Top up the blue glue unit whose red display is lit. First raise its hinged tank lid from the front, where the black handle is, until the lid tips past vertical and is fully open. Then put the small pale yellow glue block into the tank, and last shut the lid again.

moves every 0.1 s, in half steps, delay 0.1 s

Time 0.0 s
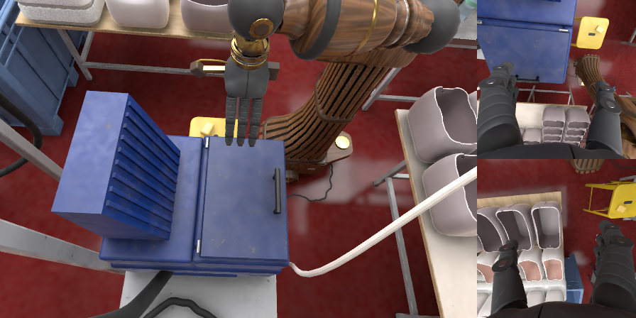C565 R515670582500600500497500400126t500425645i523574647m500574647r477574647e592578599 L511628339500600500503500600126t500576645i523426647m500426647r477426647e591590361

hold
R500494500 L500494500
R500480500e500482500 L500480500e500482500
R501464502e501464502 L502464499e502464499
R503452501e502456499 L503452501e500454500
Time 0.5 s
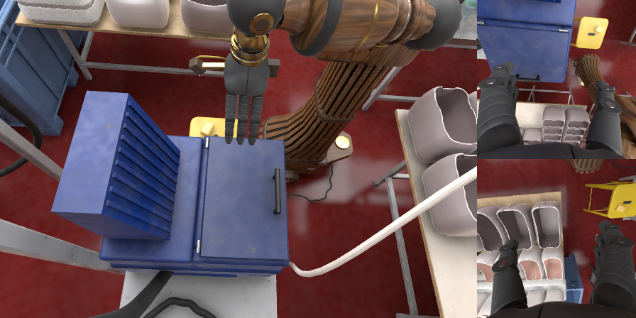C565 R515665582500600500497500400126t500425645i523574647m500574647r477574647e592574599 L510623339500600500503500600126t500576645i523426647m500426647r477426647e591585362

R502450499e503456496 L503450501e497454504
R502454499e501458497 L501452502e497456504
R500460500e500460500 L500458500e500460500
R500466500e499462503 L500466500e501464497
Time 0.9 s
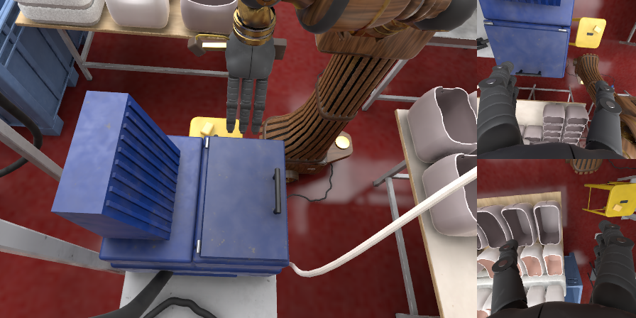C565 R515656582500600500497500400126t500425645i523574647m500574647r477574647e593566598 L511614339500600500503500600126t500576645i523426647m500426647r477426647e591578362

R500476500e496468505 L500478500e505472493
hold
hold
hold
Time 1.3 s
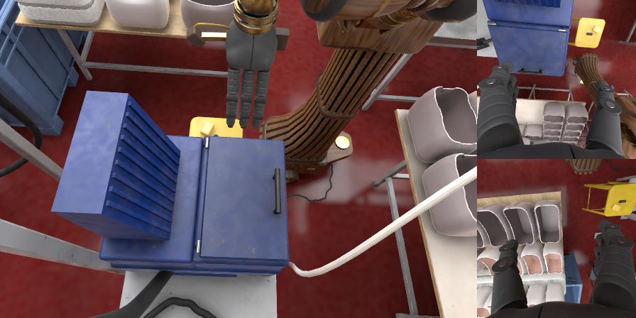C565 R515652582500600500497500400126t500425645i523574647m500574647r477574647e592560599 L511610339500600500503500600126t500576645i523426647m500426647r477426647e591572361

hold
hold
L502502499496494497500t500492500i500508500m500508500r500508500
L503506496493486495500t500488500i500512500m500512500r500512500
R500500500 L502510495488478491500t500488500i500512500m500512500r500512500
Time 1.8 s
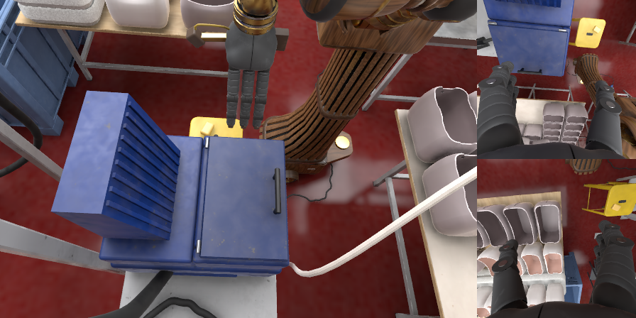C565 R515652582500600500497500400126t500425645i523574647m500574647r477574647e592560599 L511611339501600498500502600124t500572645i523430647m500430647r477430647e591572362

L502514492487472489500t500491499i500511499m500511499r500511499
L504518491484470488500t500493500i500511500m500511500r500511500
L503522489483470489500t500494500i500511500m500511500r500511500
L504524486483470489500t500494500i500512500m500512500r500512500
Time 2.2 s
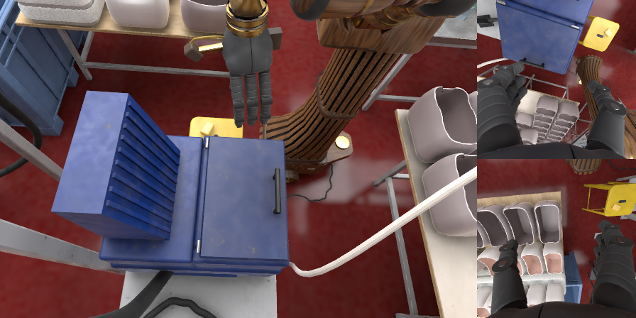C565 R515652582500600500497500400126t500425645i523574647m500574647r477574647e592560599 L512614337511599489479513597098t500561645i523445647m500445647r477445647e587571363

L508526485483470489500t500493500i500512500m500512500r500512500
L509530484483470489500t500492500i500512500m500512500r500512500
L510534481484470488500t500491499i500512500m500512500r500512500
L511540478483470486500t500490499i500512500m500512500r500512500
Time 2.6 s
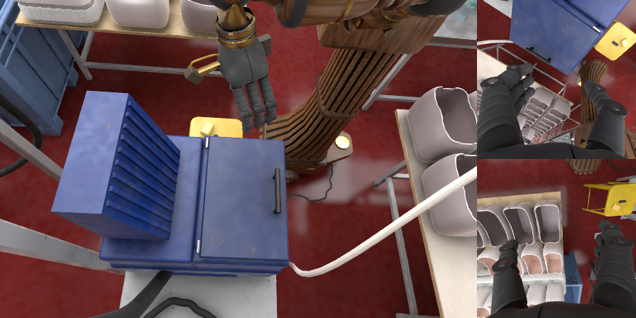C565 R515652582500600500497500400126t500425645i523574647m500574647r477574647e592560599 L513620334521596481462526589080t500555645i523457647m500457647r477457647e584572363

L510544476483470486500t500490500i500512500m500512500r500512500
L512546475484468488500t500489500i500505500m500505500r500505500
L513548474484468488500t500490500i500505500m500505500r500505500
L515552474484470488500t500488500i500504500m500504500r500504500
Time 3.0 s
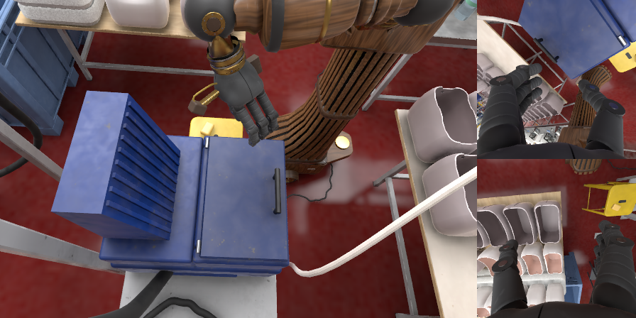C565 R515652582500600500497500400126t500425645i523574647m500574647r477574647e592560599 L516629329536590477445541573058t500545645i523469647m500469647r477469647e579576361

L515552474485470490500t500488500
L513550474485468490500t500497500
L513550474484468488500t500487497i500508498m500508498r500508498
L516548475484470488500t500497500i500501500m500501500r500501500
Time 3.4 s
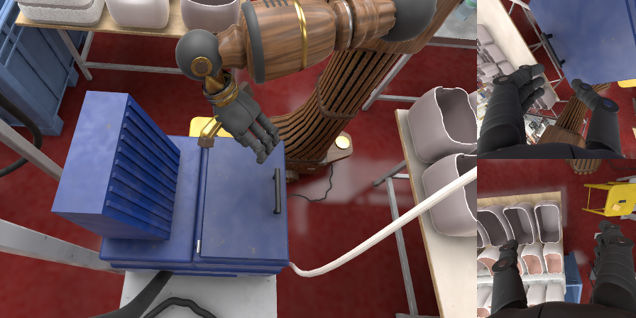C565 R515652582500600500497500400126t500425645i523574647m500574647r477574647e592560599 L519641323549584477434553553043t500533645i523473647m500473647r477473647e573582359

L517548477484470488500t500487497i500506499m500506499r500506499
L519548476484470491500t500500501i500497501m500497501r500497501
L522548477482470492500
L526546477481470490500
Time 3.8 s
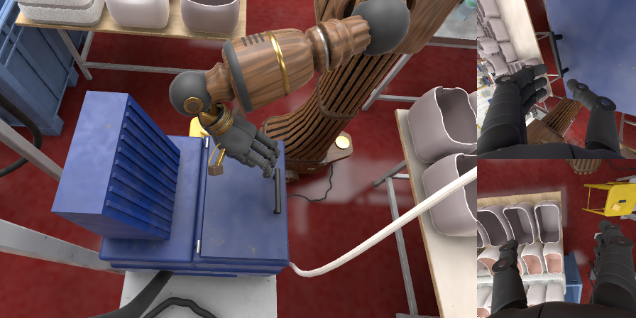C565 R515652582500600500497500400126t500425645i523574647m500574647r477574647e592560599 L524653317562576481429565526031t500526644i523476646m500476646r477476646e565591357

L528546476481472490500
L526540481485480492500
L522532486490486494500i500499500m500499500r500499500
L514518492494492497500
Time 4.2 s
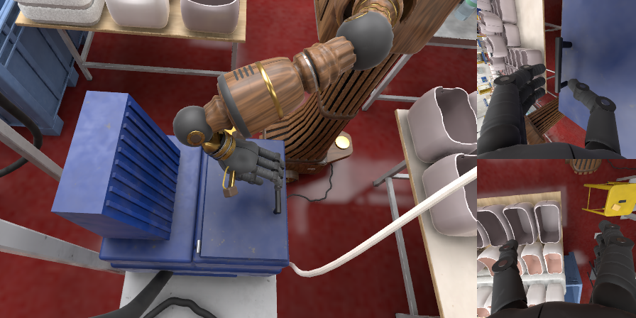C565 R515652582500600500497500400126t500425645i523574647m500574647r477574647e592560599 L529661312570570484430572506037t500528645i523474647m500474647r477474647e563596355

hold
hold
hold
hold
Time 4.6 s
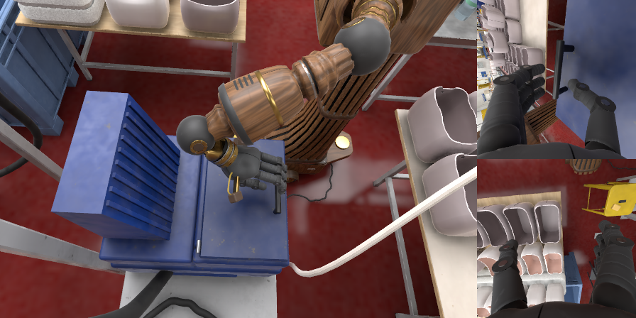C565 R515652582500600500497500400126t500425645i523574647m500574647r477574647e592560599 L531664311572568485431573502037t500528645i523473647m500473647r477473647e563597354

hold
L504502495503498505500t500495500i500505500m500505500r500505500
L511506492507496512500
L518514488509494516500t500495500i500505500m500505500r500505500
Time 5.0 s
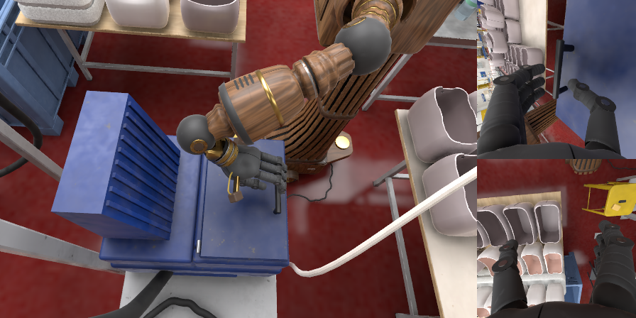C565 R515652582500600500497500400126t500425645i523574647m500574647r477574647e592560599 L531664311570570487429571502034t500527645i523475647m500475647r477475647e566598352

L524520489509492516500t500495500i500505500m500505500r500505500
L523522492506496511500t500496499i500502499m500502499r500502499
L520520496t500487496i500507498m500507498r500507498
L512516498t500495500i500505500m500505500r500505500
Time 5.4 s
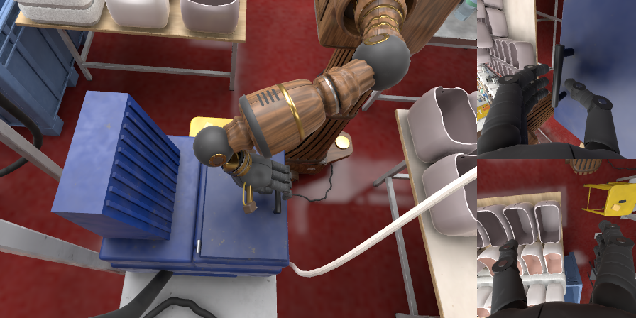C565 R515652582500600500497500400126t500425645i523574647m500574647r477574647e592560599 L535668309563577493423564503025t500522645i523480647m500480647r477480647e573601348

L507510501
Lt500499502i500503501m500503501r500503501
Lt500498501i500504500m500504500r500504500
Lt500496500i500505500m500505500r500505500
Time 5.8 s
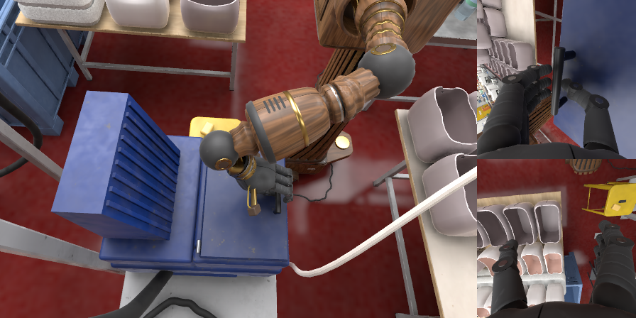C565 R515652582500600500497500400126t500425645i523574647m500574647r477574647e592560599 L537670309563577493423564503015t500517644i523484647m500484647r477484647e576604346

Lt500495500i500505500m500505500r500505500
Lt500492497i500504499m500504499r500504499
L500500500t500481491i500510496m500510496r500510496
Lt500497498i500502499m500502499r500502499
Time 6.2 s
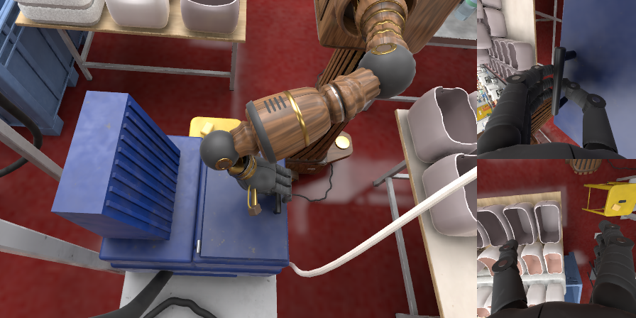C565 R515652582500600500497500400126t500425645i523574647m500574647r477574647e592560599 L537671309563577493423564503003t500511644i523490646m500490646r477490646e576604346

Lt500489495i500505498m500505498r500505498
L501490502t500487494i500506498m500506498r500505499
L499484503499500503500r500505498
L496472500499500507500i500506498
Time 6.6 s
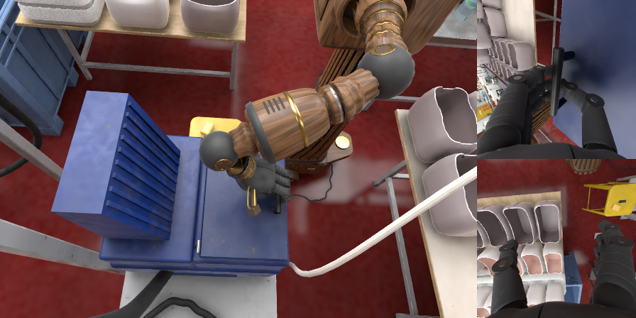C565 R515652582500600500497500400126t500425645i523574647m500574647r477574647e592560599 L537671309563577493423564503000t500508643i523493645m500493645r477495644e576604346

L492460502501500511500t500490495r500502499
L483442502501500515500t500492497i500504499m500504499r500501500
L473428501499500519500t500494498i500503500m500502500r500500501
L463424504500500521500t500496499i500501500r500499501
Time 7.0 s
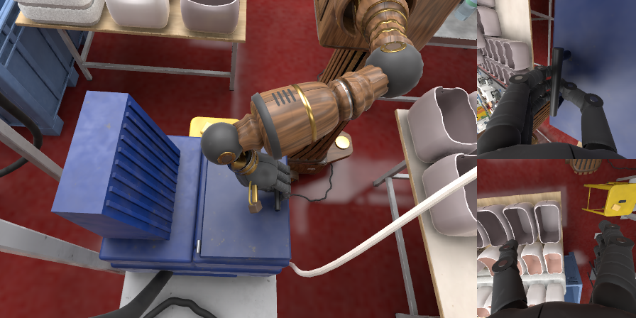C565 R515652582500600500497500400126t500425645i523574647m500574647r477574647e592560599 L534663309557582493418557503000t500507642i523494645m500494645r477496644e579601346

L456426503501500522500t500498499m500501500r500498501
L449428503501500522500t500499499i500499500m500500499
L445434503501500522500t500499499i500498500m500499500r500497501
L440442503500500525500t500500499
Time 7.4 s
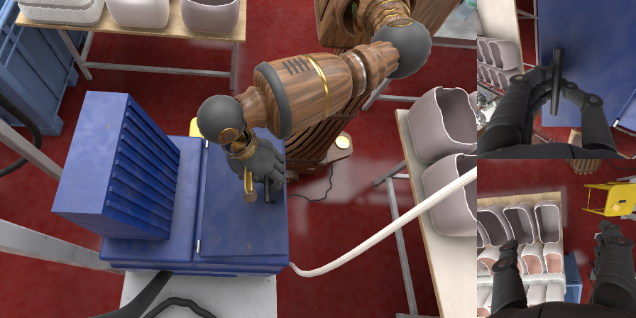C565 R515652582500600500497500400126t500425645i523574647m500574647r477574647e592560599 L523646309541591494409542503000t500510644i523493646m500493646r477494645e575590353

L437450505500500525500
L432456505502500524500t500500499
L431464503501500522500t500498499i500503499
L445476503499500519500t500494498i500505498m500504499r500503499
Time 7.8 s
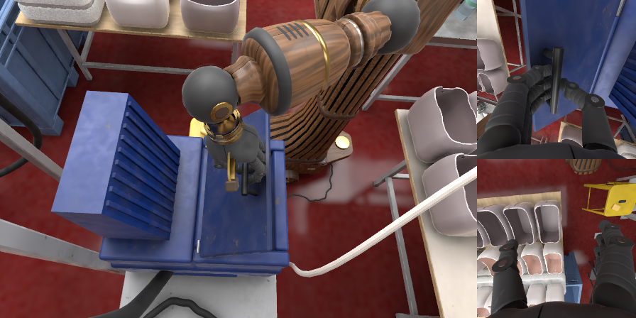C565 R515652582500600500497500400126t500425645i523574647m500574647r477574647e592560599 L511637310527596495404527503003t500511644i523489647m500490647r477491646e568586358

L461486503500500512500t500491497i500507498m500506498r500506498
L479494503499500507500t500490496i500508497m500507497r500506497
L489500501500500504500t500494497i500506498m500505498r500504498
L500500500t500499500i500501500m500501500r500501500
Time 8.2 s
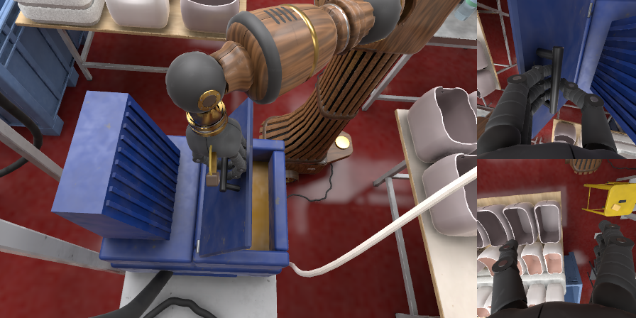C565 R515652582500600500497500400126t500425645i523574647m500574647r477574647e592560599 L501634310517598494401517503000t500508643i523490647m500491646r477492646e562586361

Lt500503501i500498501m500498501r500498501
Lt500505501i500496501m500496501r500496501
L503498501t500501500i500499500m500499500r500499500
L503492501500500504500t500502500i500498500m500498500r500498500
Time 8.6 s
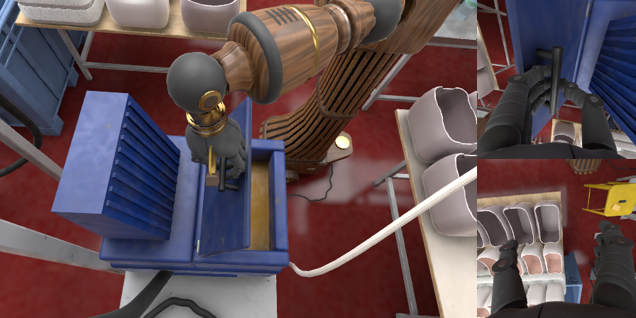C565 R515652582500600500497500400126t500425645i523574647m500574647r477574647e592560599 L501634310516599495401516503002t500510644i523489647m500490647r477491646e563586361

L502486499500500509500t500509500i500492499m500492500r500491500
L504474500500500513500t500511501i500490499m500490500r500489500
L505464502501500518500t500512501i500491499m500490499r500489500
L507466501501500518500t500506501i500495500m500495500r500494500
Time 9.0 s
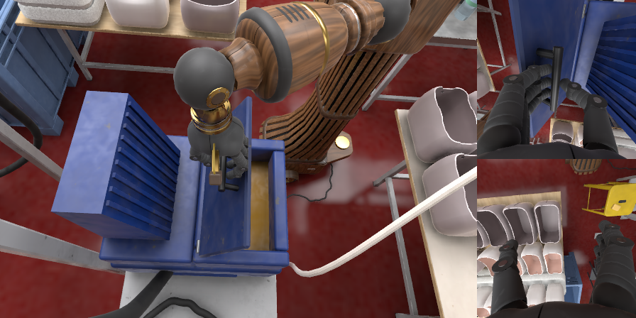C565 R515652582500600500497500400126t500425645i523574647m500574647r477574647e592560599 L501631310510599495401510503015t500516644i523483647m500484647r477484647e567584360

L509472500500500513500i500499500m500498500r500498500
L505484502499500507500m500501500r500501500
Li500501500m500501500
hold
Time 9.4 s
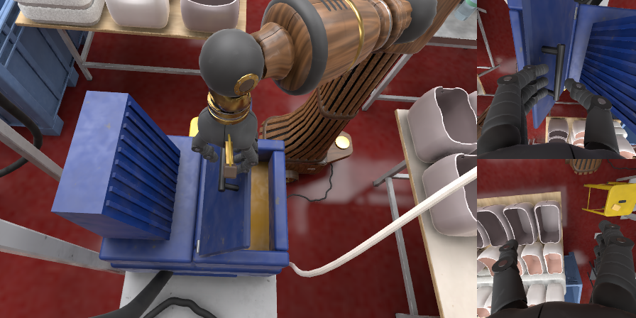C565 R515652582500600500497500400126t500425645i523574647m500574647r477574647e592560599 L503625310500600495400500503026t500522645i523479646m500479647r477479647e574582358

hold
L506490499500500504500
L515480499500500509500r500499500
L530476500501500511500
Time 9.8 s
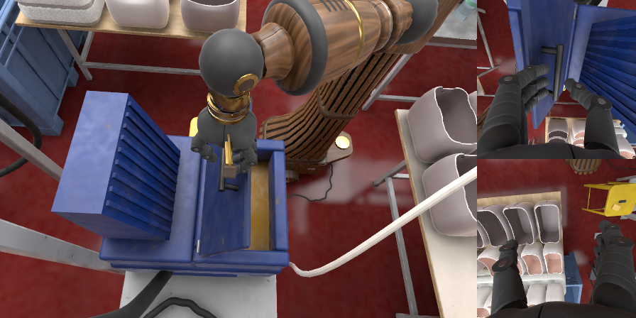C565 R515652582500600500497500400126t500425645i523574647m500574647r477574647e592560599 L503624310497600494400498503025t500523645i523479646m500479647r477480647e578582357

L540482499502500508500
L542500498501500506500
L538516500
L528528501500500504500
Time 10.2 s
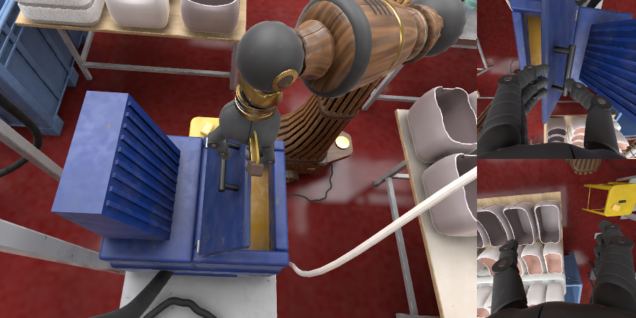C565 R515652582500600500497500400126t500425645i523574647m500574647r477574647e592560599 L511623310491599495400491503025t500523645i523479646m500479647r477479647e591587351

L515532499500500509500
L504534500500500509500
L496532500501500506500
L490528503500500504500
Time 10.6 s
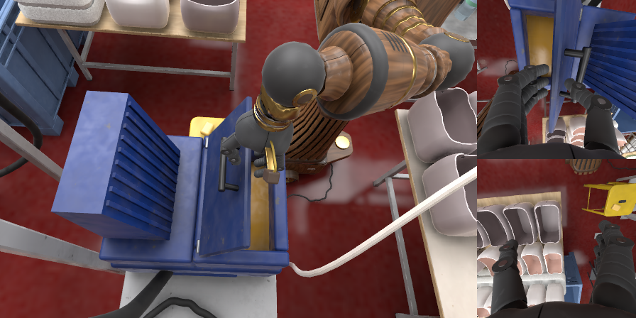C565 R515652582500600500497500400126t500425645i523574647m500574647r477574647e592560599 L514629310486599495401486503025t500523645i523479646m500479647r477479647e597597345

L488520502
L483504502
L478490501t500501500
L464484501501500502500
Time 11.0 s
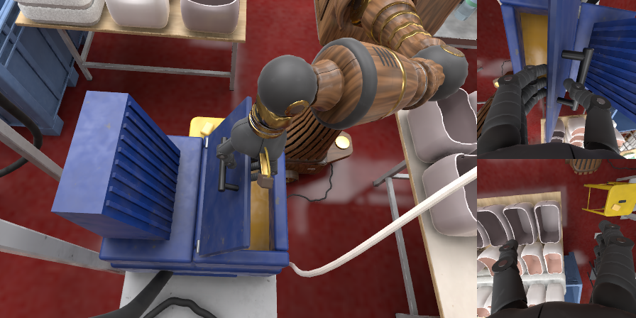C565 R515652582500600500497500400126t500425645i523574647m500574647r477574647e592560599 L511633310484599495401484503023t500520645i523479647m500479647r477479647e595597345

L454478503501500506500t500504500
L440476503499500507500r500501500
L433478502499502507500
L431482503499502507500t500501500
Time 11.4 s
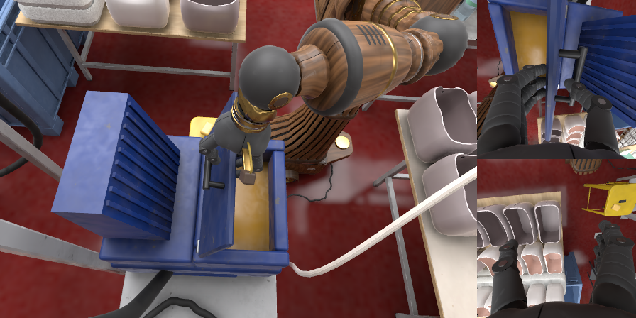C565 R515652582500600500497500400126t500425645i523574647m500574647r477574647e592560599 L502629310481598496402481503027t500522645i523478647m500478647r477478647e588588350

L433486502500500509500m500502499
L445492503499500507500t500499500r500502499
R506498499 L465494503498500505500i500502499r500503499
R501498497 L479496500500500504500m500502499
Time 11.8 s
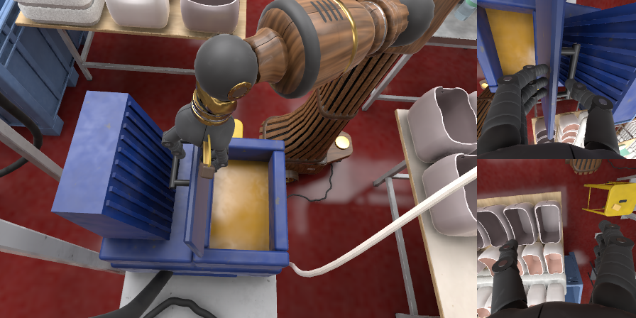C565 R515652582500600500496500400126t500425645i523574647m500574647r477574647e593561600 L487626311477597496403477504027t500523645i523478647m500478647r477478647e573582358

R496498497 L482498496500500504500
R495500498 L484502495i500502500
R495500498 L487502498
L493502499i500500501
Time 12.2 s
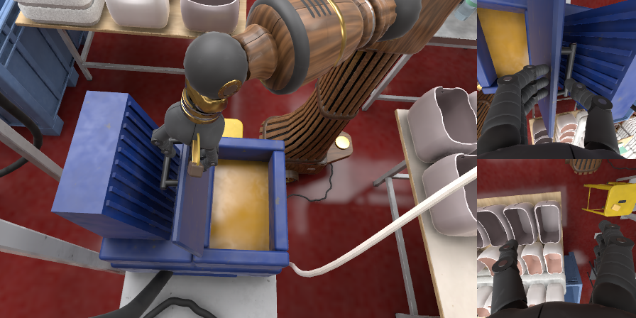C565 R515652582500600500497500400126t500425645i523574647m500574647r477574647e592560598 L483626311474597496403475503025t500523645i523480646m500479646r477479646e568583360

L496498502m500501500
L504496503r500502500
L507490501
L502476499500498500500m500500501r500500501
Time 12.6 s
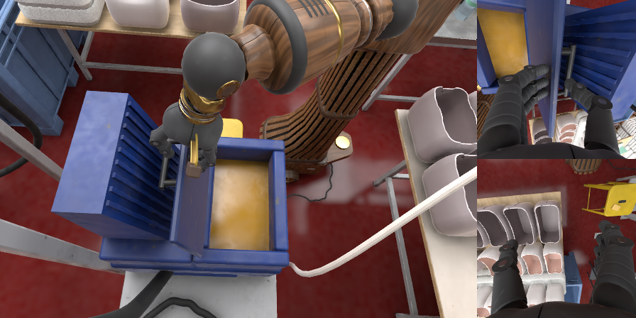C565 R515652582500600500497500400126t500425645i523574647m500574647r477574647e592560599 L483625311474597496403474504025t500523645i523479647m500480646r477480646e568583361

L496460500r500499500
L493460504m500499500
L495466503m500499500r500499500
L498480501
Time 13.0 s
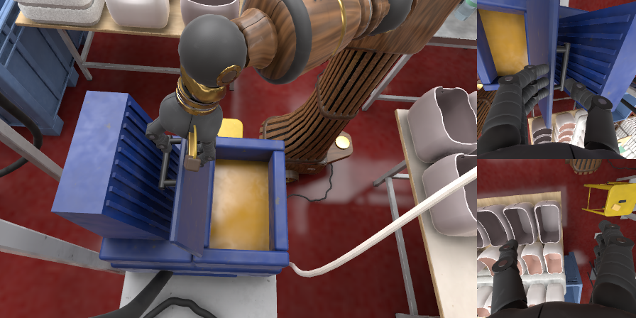C565 R515652582500600500497500400126t500425645i523574647m500574647r477574647e592560599 L482619311474597495403474503025t500523645i523479647m500480647r477480646e564581363

R502500499 L502494499
hold
hold
hold
